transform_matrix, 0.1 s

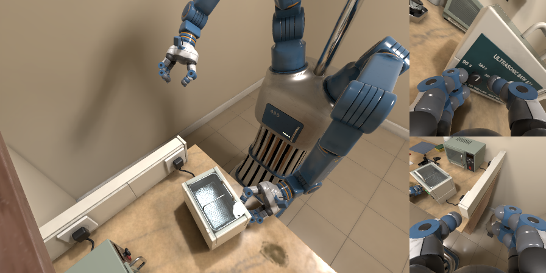R 518 -275 307, 72 35 -60, 44 -90 1, 45, tips 0 -35 116, 15 33 117, -15 33 117. L 582 145 60, 91 -38 -19, -16 -73 67, 25, tips 0 25 116, 15 -23 118, -15 -23 118. Camera 850 229 729, -43 -46 -78, -74 68 0
right matrix: 0.533 0.444 0.720 0.518 0.270 -0.896 0.353 -0.275 0.802 0.006 -0.597 0.307; gripper: 0.045; thumb: 0.000 -0.035 0.116; index: 0.015 0.033 0.117; middle: -0.015 0.033 0.117
left matrix: 0.390 -0.161 0.907 0.582 0.575 -0.727 -0.377 0.145 0.719 0.668 -0.191 0.060; gripper: 0.025; thumb: 0.000 0.025 0.116; index: 0.015 -0.023 0.118; middle: -0.015 -0.023 0.118

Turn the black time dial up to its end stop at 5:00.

right index: 0.016 0.033 0.117
left matrix: 0.390 -0.161 0.906 0.582 0.575 -0.726 -0.377 0.145 0.719 0.668 -0.191 0.060; gripper: 0.017; thumb: 0.000 0.020 0.116; index: 0.015 -0.018 0.118; middle: -0.015 -0.018 0.118
